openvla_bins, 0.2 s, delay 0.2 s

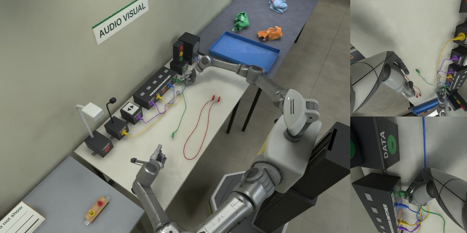R 34 -262 1661, -93 37 -7, 13 49 86, 0, tips 18 48 132, 16 69 135, 7 48 68, -11 47 60. L -74 166 1195, 29 -71 64, 2 -67 -74, 11, tips 17 -31 122, 18 -71 123, 7 -47 80, -11 -44 71. Base. Camera 1206, 0 -61 -79

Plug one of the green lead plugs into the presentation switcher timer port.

126 126 129 127 130 127 0 128 128 128 128 128 128 128 128 128 128 128 128 128 128 128 128 128 128 29 128 128 128 128 128 128 128 128 128 128 128 128 128 128 128
